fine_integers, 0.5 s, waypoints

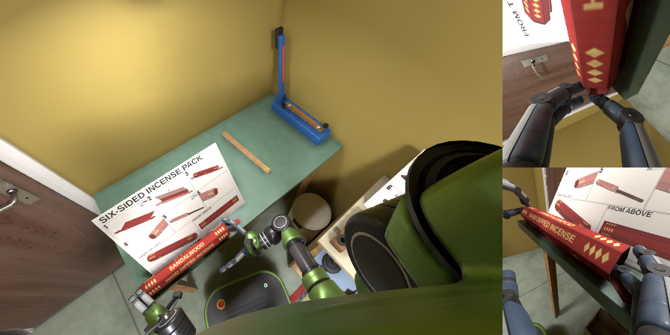R 339 8 832, 47 87 -14, 87 -44 22, 126, tips 0 -104 126, 12 74 146, -12 34 146. L 248 312 865, 70 63 -35, -46 2 -89, 5, tips 0 12 145, 12 -10 147, -12 -10 146. Base. Head -20 57. Camera 126 -23 1661, 49 -19 -85, -34 -94 1
33860,769,83231,-16238,-12299,-16040,12610,0,-10378,12607,1152,7439,14647,-1151,3365,14606,24808,31190,86524,-16171,10693,-3355,489,0,1160,14550,1151,-1041,14659,-1152,-1037,14643,0,0,0,-3506,9986

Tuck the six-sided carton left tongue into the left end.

33709,682,82191,-16528,-12091,-15504,12563,0,-10382,12602,1152,7390,14697,-1151,2648,14782,25038,30578,86967,-16181,10701,-3339,543,0,1183,14503,1151,-989,14650,-1152,-1101,14630,-2,17,-1,-3524,9986
